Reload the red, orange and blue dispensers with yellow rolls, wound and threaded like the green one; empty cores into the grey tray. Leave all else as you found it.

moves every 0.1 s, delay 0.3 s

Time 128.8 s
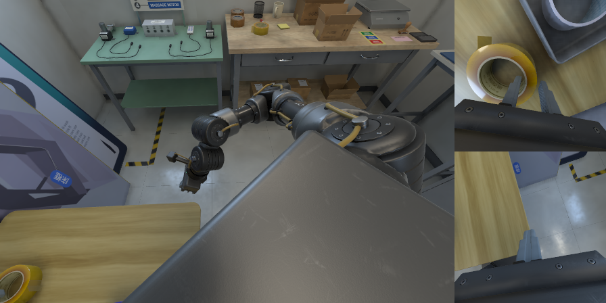C555 R460653320450586501502500600000e538593364 L322679236500600500433500426034e362579201

L500500500500500500494
hold
hold
hold
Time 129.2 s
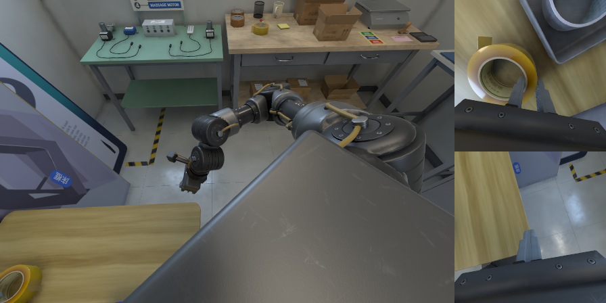C555 R460653320450586501502500600000e539593364 L322679236500600500433500426022e362579201

L500500500500500500494
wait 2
L500495500
L500488500
R499500499500499500500 L500477500
R496500498500497501500 L501467499
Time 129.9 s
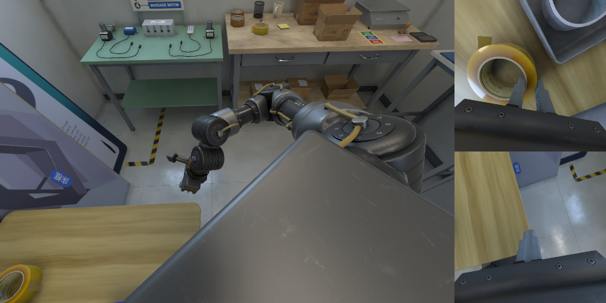C555 R460653320450586501502500600000e539593364 L322679236500600500433500426021e362579201

R487501494499492502500 L502458500500501499500
R477503491499487503500 L504456501500503499500
R464504486498479505500 L511463504500509499500e495476486
R454505482497473507500 L520472507500516500500
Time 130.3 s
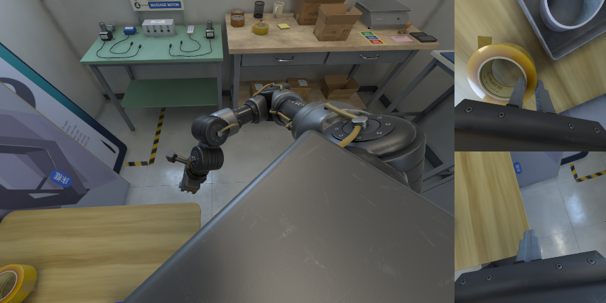C555 R459653320450586500500500600000e539593364 L322671236499600500433500426021e360574197

R448505479497469508500 L532484510500525500500
R448505478497468509500 L541492513500533499500
R452505480497470508500 L547498515500538499500
R459504483497474507500 L548500515500539499500
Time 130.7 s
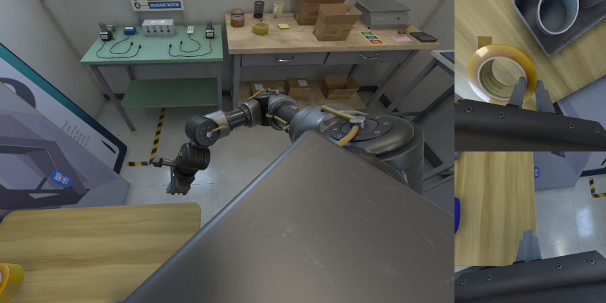C555 R446655315447583484474502597000e534597362 L326657237499600500424499435021e358565191

R470503487498481505500 L549501516500539499500e500498506
R482501492499488503500 L550501516500539499500e499493511
R492500496499494502500 L551501516500540499500e499492517
R498500499 L551501516500540499500e500497519
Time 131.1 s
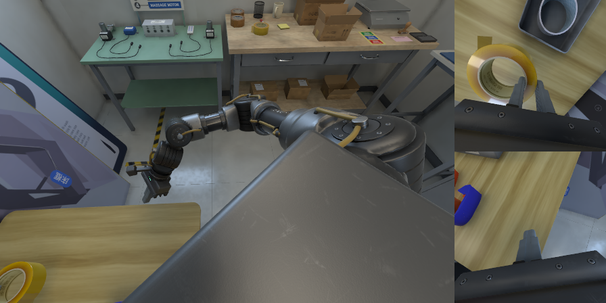C555 R426657306451576459437501578000e518598357 L344655243499600500402499479021e358564189

L550500516500539499500e501500521
L550501516500539499500e503502528
L549501515500539499500e503495532
L549501516500540499500e505495537
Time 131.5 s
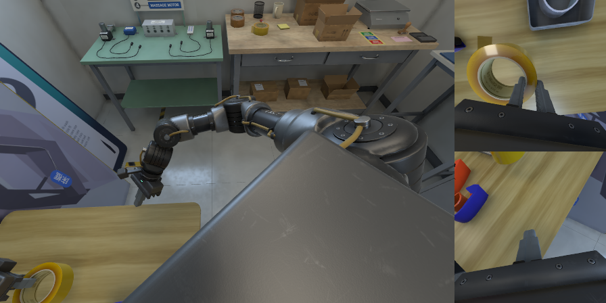C555 R421658304453574452428500570000e512597355 L361656249499600500404499528021e357563195

L549501516500540499500e508500539
L550501516499539499500e511504542
L550500516499539500500e514504545
L550501515500539500500e517499548
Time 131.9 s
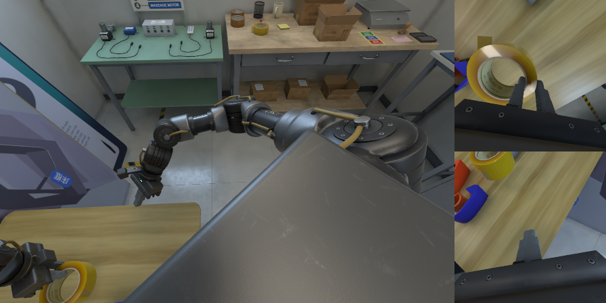C555 R421658304453574452429500570000e512597355 L384657256499600501439499579021e359562208

L550501515500539499500e521495550
L548501515499539499500e524498549
L545500514499536499500e525501544
L539501511500531500500e524503537
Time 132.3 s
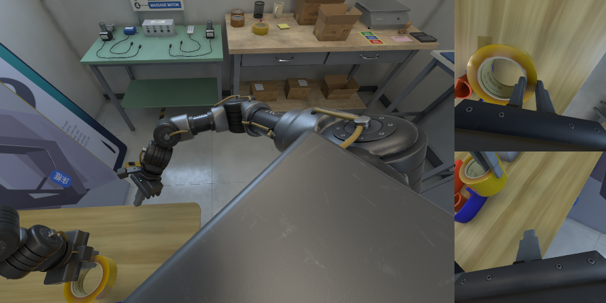C555 R421658304453574452429500570000e512597355 L404657263499600500491500600021e364563226

L528500508500522500500
L518500505500515500500
L508499502
L503499501500502500500
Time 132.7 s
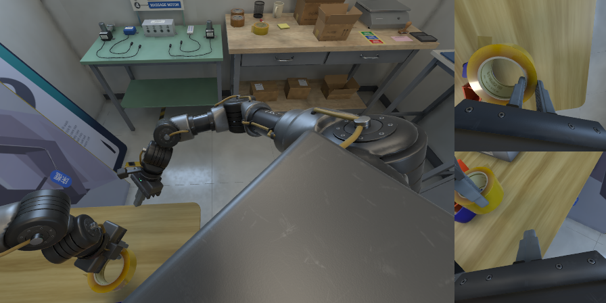C555 R421658304453574452429500570000e512597355 L422658268500600500540500592021e373563243

R500500500
L500499500
hold
hold
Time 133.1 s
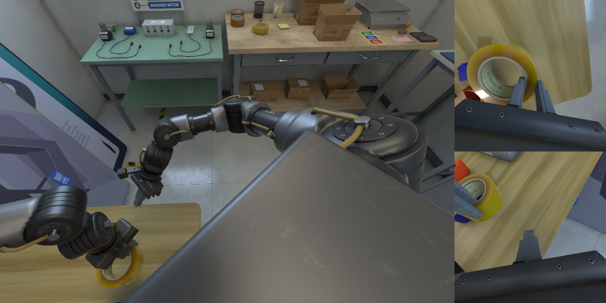C555 R421658304453574452429500570000e512597355 L427658270500600500552500585021e376563248

hold
L500499499
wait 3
B500500504
B500500515
B500500531
R499500498 B500500546
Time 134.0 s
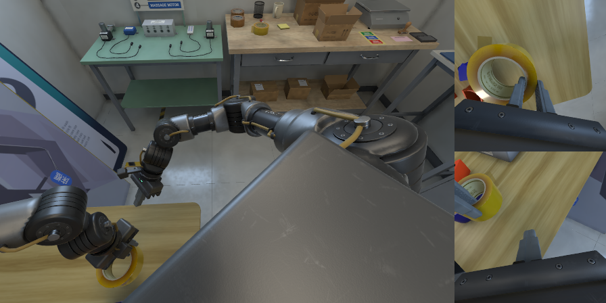C555 R421658304453574452429500570000e512597355 L427658270500600500552499585021e376563248

L498499498 B500500558
B500500567
R499500499 B500500573
L501499499 B500500575
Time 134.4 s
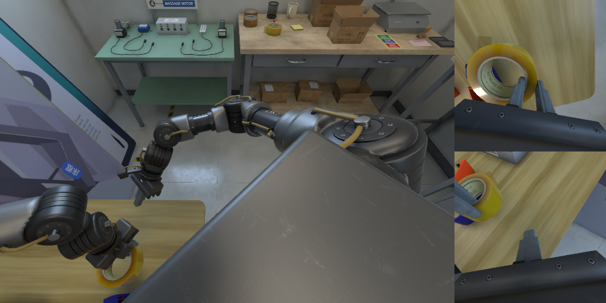C555 R421658304453574452429500570000e512597355 L427658270500600500552500585021e376563247

B500500570
B500500563
B500500552
R502499501 L501499501499500501500 B500500537
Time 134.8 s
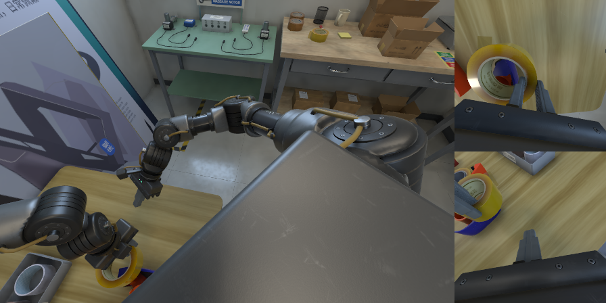C555 R421658304453574452429500570000e512598355 L427658269500600500552499585021e376563248

L501499501 B500500522
B496500508
R502500501 L501499501 B484500500
B469500499
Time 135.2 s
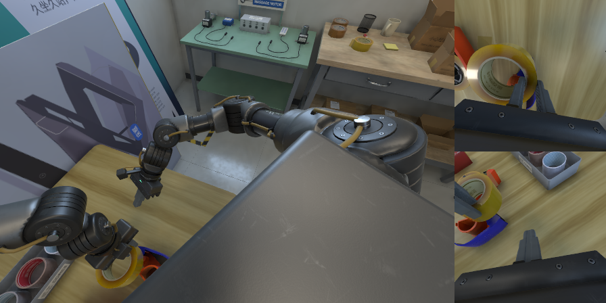C555 R421658304453574452429500570000e512597355 L427658270500600500552500585021e377563248

B458500500
R503496495 B458500501
B467500501
hold
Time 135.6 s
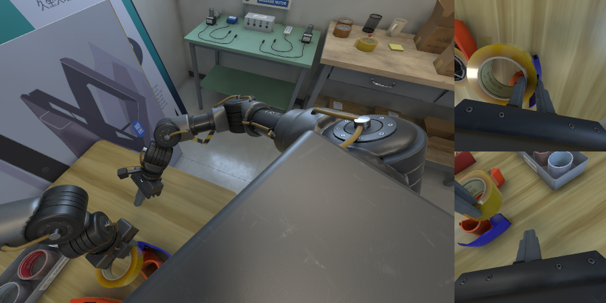C555 R422659303454574452429501570000e514597353 L427659269500600499552501585021e378563246

hold
hold
hold
hold
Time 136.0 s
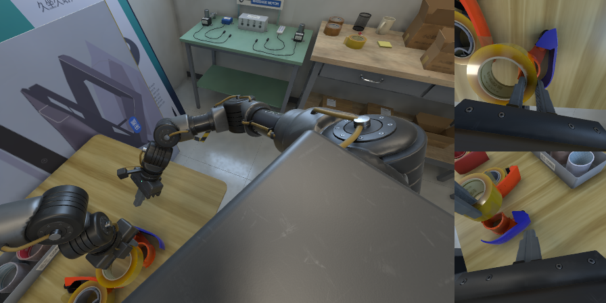C555 R420657305453574453429499570000e510598357 L426658271499600501552500585021e375563251

hold
hold
hold
hold
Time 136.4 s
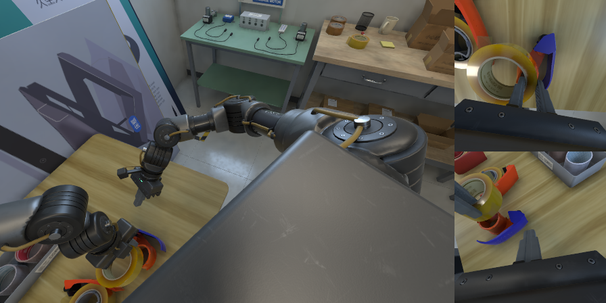C555 R421658304453574452429500570000e512597355 L427658270500600500552500585021e377563248

hold
hold
L503500501
L505502505500501500500
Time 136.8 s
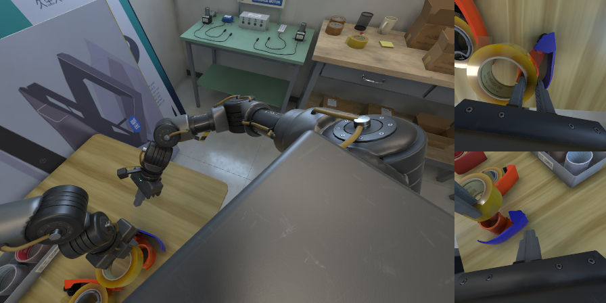C555 R421658304453574452429500570000e513597355 L427658269500600500552500585021e377563248

L509504509500502500500
L512505512500503500500
L513506512
L512506510500502501500
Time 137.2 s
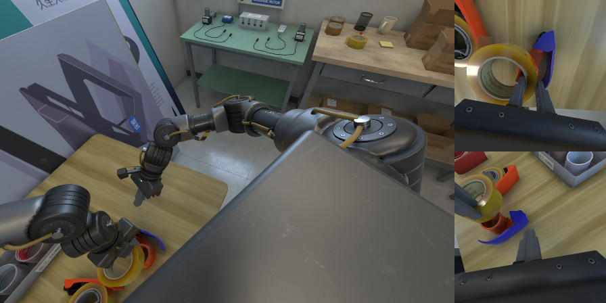C555 R421658304453574452429500570000e512597355 L428659271500600500553500585021e378564249

L508507507
L504508504500501500500
L501508501
L500508500
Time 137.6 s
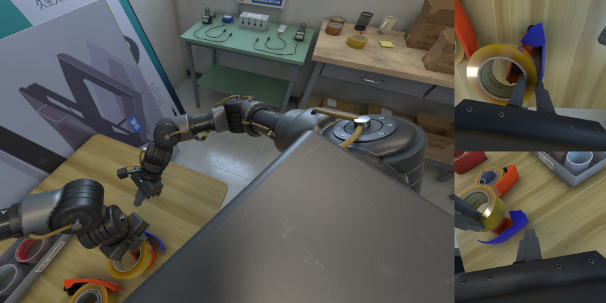C555 R421658304453574452429500570000e512597355 L432661275500600500555500583021e382566254

L500508499
L501509500
L500512500
L499512500500500500500
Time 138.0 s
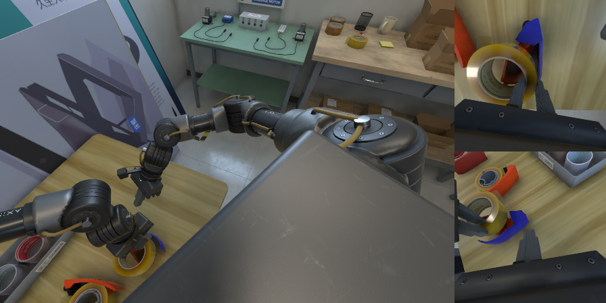C555 R421658304453574452429500570000e512597355 L433665276500600500556500583021e384569254

L500511499
L500510499
L500508500
L500505500500500500512
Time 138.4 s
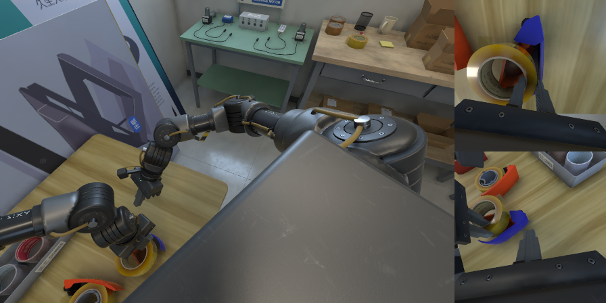C555 R421658304453574452429500570000e512597355 L433669276500600500556500583021e384573254

L501502500
hold
L500500500
hold
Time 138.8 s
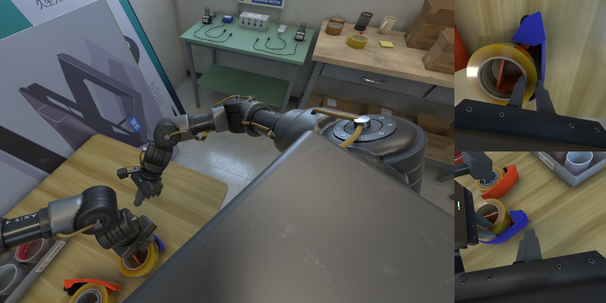C555 R421658304453574452429500570000e512597355 L433673276500600500556500583025e385575253

hold
L500498500
L499496499500500500494
R500500499 L497493495502500501500
R501501498500501500500 L494492491504500502500
R502503492499504501500 L489491486506500503494
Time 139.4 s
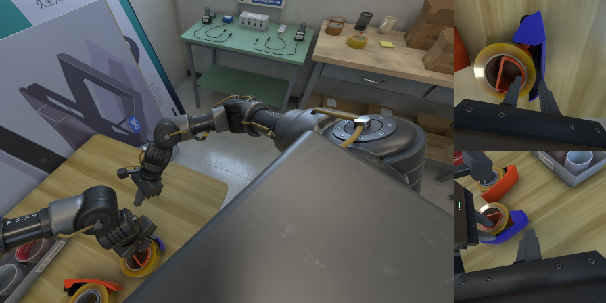C555 R421658304453574452429500570000e512597355 L433673276500600500556500583033e385575253

R503506487498507502500 L485492481508500504500
R505510479498511504500 L483492478509499505494e483496482
R506513474497514505500 L482493476510499505500e484498480
R507515471497516505500 L481494476510500505500e484499478
